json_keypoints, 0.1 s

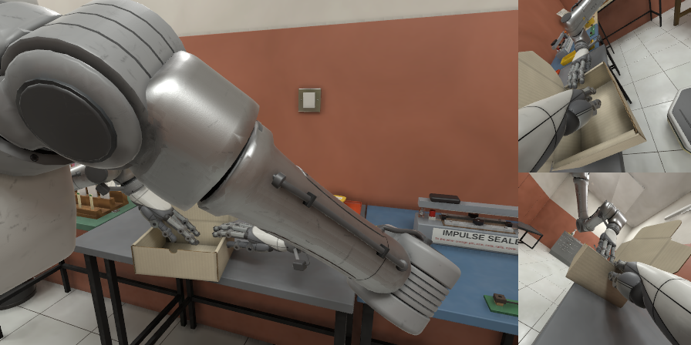R 555 -129 807, 4 57 -82, 4 82 57, 35, tips 30 104 101, 29 150 109, 5 162 114, -19 153 109. L 482 92 862, -6 16 -99, -35 92 17, 37, tips 30 -104 101, 29 -155 104, 5 -159 118, -19 -156 105. Base. Camera -113 -439 1265, 90 35 -28, 36 -93 -2
{"right": {"points": [550.0, -197.6, 905.7, 553.5, -151.9, 791.3, 555.5, -106.5, 823.0], "thumb": [30.4, 104.5, 101.3], "index": [29.2, 150.3, 109.4], "middle": [5.4, 161.8, 113.9], "ring": [-18.9, 152.7, 109.1]}, "left": {"points": [489.2, 72.9, 980.0, 471.9, 118.2, 866.7, 491.9, 66.1, 857.0], "thumb": [30.4, -104.4, 101.3], "index": [28.9, -155.1, 104.2], "middle": [5.0, -159.3, 117.8], "ring": [-19.3, -156.4, 105.4]}, "base": [0.0, 0.0, 0.000]}

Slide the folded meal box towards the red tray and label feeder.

{"right": {"points": [552.9, -196.5, 917.3, 555.3, -153.3, 802.3, 557.4, -108.9, 831.1], "thumb": [30.3, 105.0, 101.3], "index": [28.7, 144.0, 115.4], "middle": [5.4, 164.8, 110.9], "ring": [-19.4, 148.0, 113.8]}, "left": {"points": [481.0, 136.1, 996.5, 471.6, 157.8, 875.3, 493.9, 103.7, 878.0], "thumb": [30.6, -104.4, 101.3], "middle": [4.2, -165.7, 110.3], "ring": [-19.3, -156.4, 105.5]}, "base": [0.1, 0.0, 0.000]}
